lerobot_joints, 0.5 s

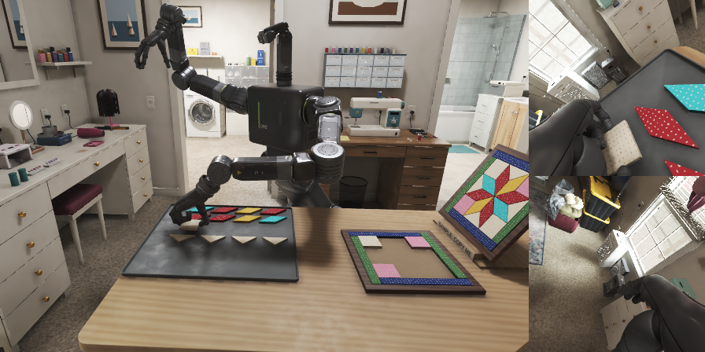R joints 133 69 -68 96 95 -115 29, 344 -394 474, 0 0 -100, 100 0 0, 96, tips 15 -12 123, 21 106 124, 4 106 125, -13 107 122, -28 104 102. L joints 72 35 -79 85 75 -51 -1, 556 87 15, 0 0 -100, -64 77 0, 33, tips 15 -13 111, 15 -79 111, 7 -44 68, -10 -40 61, -21 -39 55. Torso joints 293. Base. Camera 1059 851 514, -69 -63 -35, -67 74 1
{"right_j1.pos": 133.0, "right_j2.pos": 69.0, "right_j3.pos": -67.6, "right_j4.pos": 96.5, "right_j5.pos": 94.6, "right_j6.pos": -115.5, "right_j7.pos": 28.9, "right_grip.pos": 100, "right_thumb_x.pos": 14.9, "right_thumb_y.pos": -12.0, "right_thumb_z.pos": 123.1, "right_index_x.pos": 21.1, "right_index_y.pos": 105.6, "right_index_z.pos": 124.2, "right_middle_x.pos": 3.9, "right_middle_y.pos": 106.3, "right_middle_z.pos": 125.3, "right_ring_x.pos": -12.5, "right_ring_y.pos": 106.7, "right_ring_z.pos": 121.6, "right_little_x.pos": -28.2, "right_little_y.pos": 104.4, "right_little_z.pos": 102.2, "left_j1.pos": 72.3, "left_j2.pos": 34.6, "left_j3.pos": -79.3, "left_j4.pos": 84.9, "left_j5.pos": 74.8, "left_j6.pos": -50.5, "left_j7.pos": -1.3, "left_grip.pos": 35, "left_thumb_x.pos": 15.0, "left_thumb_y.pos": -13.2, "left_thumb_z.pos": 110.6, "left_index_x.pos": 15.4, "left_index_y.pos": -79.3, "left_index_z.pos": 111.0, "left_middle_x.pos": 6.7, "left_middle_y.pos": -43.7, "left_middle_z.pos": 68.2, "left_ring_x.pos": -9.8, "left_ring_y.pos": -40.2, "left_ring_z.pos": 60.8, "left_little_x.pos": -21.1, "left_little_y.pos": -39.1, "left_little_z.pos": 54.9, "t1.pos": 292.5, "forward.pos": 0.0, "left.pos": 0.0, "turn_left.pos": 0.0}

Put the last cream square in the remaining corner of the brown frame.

{"right_j1.pos": 132.9, "right_j2.pos": 69.0, "right_j3.pos": -67.6, "right_j4.pos": 96.7, "right_j5.pos": 94.7, "right_j6.pos": -115.4, "right_j7.pos": 29.0, "right_grip.pos": 100, "right_thumb_x.pos": 14.9, "right_thumb_y.pos": -12.0, "right_thumb_z.pos": 123.1, "right_index_x.pos": 21.1, "right_index_y.pos": 105.6, "right_index_z.pos": 124.2, "right_middle_x.pos": 3.9, "right_middle_y.pos": 106.3, "right_middle_z.pos": 125.3, "right_ring_x.pos": -12.6, "right_ring_y.pos": 106.7, "right_ring_z.pos": 121.6, "right_little_x.pos": -28.2, "right_little_y.pos": 104.3, "right_little_z.pos": 102.2, "left_j1.pos": 74.2, "left_j2.pos": 45.6, "left_j3.pos": -78.4, "left_j4.pos": 97.2, "left_j5.pos": 71.3, "left_j6.pos": -53.0, "left_j7.pos": 9.8, "left_grip.pos": 19, "left_thumb_x.pos": 15.2, "left_thumb_y.pos": -17.2, "left_thumb_z.pos": 110.2, "left_index_x.pos": 15.8, "left_index_y.pos": -75.5, "left_index_z.pos": 110.8, "left_middle_x.pos": 6.7, "left_middle_y.pos": -43.7, "left_middle_z.pos": 64.7, "left_ring_x.pos": -9.8, "left_ring_y.pos": -40.8, "left_ring_z.pos": 58.6, "left_little_x.pos": -21.3, "left_little_y.pos": -40.8, "left_little_z.pos": 52.2, "t1.pos": 293.2, "forward.pos": -0.1, "left.pos": 0.1, "turn_left.pos": 0.0}
